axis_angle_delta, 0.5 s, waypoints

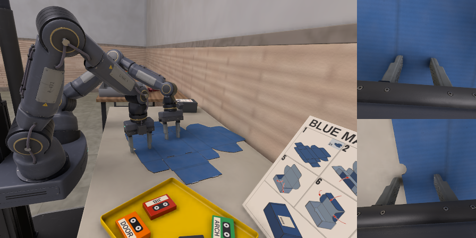R 405 -141 17, 7 1 -100, 98 17 7, 64. L 567 -50 17, 5 -27 -96, -98 -17 0, 50. Base. Camera 303 -879 397, 31 89 -32, 95 -31 6

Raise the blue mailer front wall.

right position: 1.4 0.2 -0.2; rotation: 0.00 0.35 -0.94 0.1
left position: -0.3 0.1 -1.9; rotation: 0.90 0.43 -0.03 0.8
base: 0.0 0.0 0.0
